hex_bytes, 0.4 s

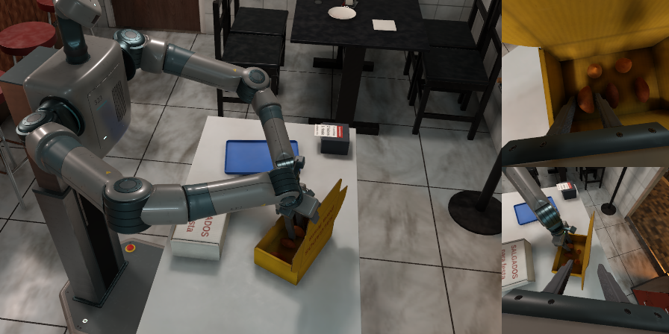R 149 1029 938, 29 85 44, 83 0 -55, 60. L 164 1352 1155, 17 98 -11, -56 0 -83, 48. Base. Camera 1371, 0 67 74, 100 0 0

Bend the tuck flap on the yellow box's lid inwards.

8008008008008008008738B17DB4B37FE7DE7F2A00800800800
